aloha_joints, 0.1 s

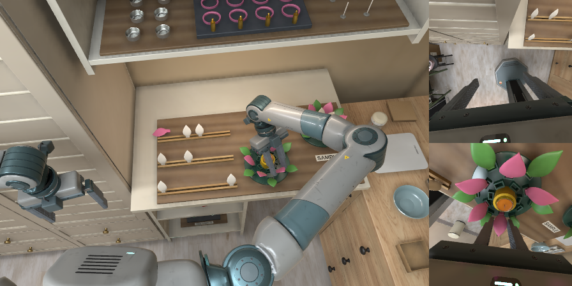R joints 101 66 -117 107 -81 102 19, 415 -488 70, -49 -18 -85, 35 -94 0, 38. L joints 117 37 -78 137 -54 93 -77, 344 139 322, 0 0 -100, 0 -100 0, 128. Torso joints 720. Base. Camera -17 -174 1120, 50 -10 -86, -26 -97 -4
[2.048, 0.649, -1.359, 2.384, -0.948, 1.620, -1.348, 1.00, 1.756, 1.155, -2.042, 1.865, -1.415, 1.777, 0.326, 0.30, 0.720, 0.000, 0.000, 0.000]

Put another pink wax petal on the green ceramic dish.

[2.049, 0.649, -1.359, 2.385, -0.947, 1.620, -1.348, 1.00, 1.750, 1.157, -2.043, 1.866, -1.420, 1.770, 0.325, 0.28, 0.720, 0.000, 0.000, 0.000]
